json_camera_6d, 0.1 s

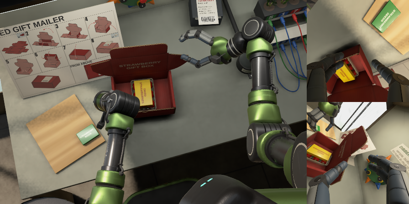R 103 -176 1225, -95 -13 29, -6 -82 -56, 49, tips 0 -34 145, 12 33 146, -12 32 147. L -132 27 1307, 8 20 98, -91 -38 15, 66, tips 0 42 145, 12 -41 146, -12 -42 147. Base. Camera 2168, 0 -30 -95
{"right": {"position": [0.103, -0.176, 1.225], "rotation": [-0.312, 0.553, -0.773, -0.065, -0.824, -0.563], "gripper": 0.049, "thumb": [0.000, -0.034, 0.145], "index": [0.012, 0.033, 0.146], "middle": [-0.012, 0.032, 0.147]}, "left": {"position": [-0.132, 0.027, 1.307], "rotation": [-0.401, 0.903, -0.152, -0.912, -0.379, 0.154], "gripper": 0.066, "thumb": [0.000, 0.042, 0.145], "index": [0.012, -0.041, 0.146], "middle": [-0.012, -0.042, 0.147]}, "base": [0.000, 0.000, 0.000]}

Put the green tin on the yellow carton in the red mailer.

{"right": {"position": [0.103, -0.176, 1.225], "rotation": [-0.313, 0.552, -0.773, -0.065, -0.824, -0.563], "gripper": 0.049, "thumb": [0.000, -0.033, 0.145], "index": [0.012, 0.033, 0.146], "middle": [-0.012, 0.033, 0.147]}, "left": {"position": [-0.172, 0.055, 1.312], "rotation": [-0.582, 0.802, -0.133, -0.808, -0.553, 0.205], "gripper": 0.066, "thumb": [0.000, 0.042, 0.145], "index": [0.012, -0.041, 0.146], "middle": [-0.012, -0.041, 0.147]}, "base": [0.000, 0.000, 0.000]}
